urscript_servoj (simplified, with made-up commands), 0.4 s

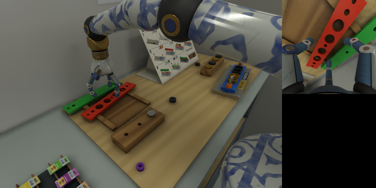R joints -8 69 -13 37 12 73 -11, 712 48 73, 2 0 -100, 98 19 2, 89, tips 0 -53 147, 45 26 146, -45 26 147. Torso joints 550. Base. Camera 202 343 425, 60 -58 -55, -72 -70 -5
servoj([-0.1430, 1.2077, -0.2223, 0.6449, 0.2151, 1.2824, -0.1904])
rq_move(96)
set_thumb([0.000, -0.053, 0.147])
set_index([0.045, 0.026, 0.146])
set_middle([-0.045, 0.026, 0.147])
set_torso([0.550])
set_base([0.000, 0.000, 0.0000])

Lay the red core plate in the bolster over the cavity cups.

servoj([-0.1307, 1.2470, -0.2207, 0.5673, 0.2187, 1.3174, -0.1786])
rq_move(95)
set_index([0.046, 0.026, 0.146])
set_middle([-0.046, 0.026, 0.147])
set_base([0.000, 0.000, 0.0001])
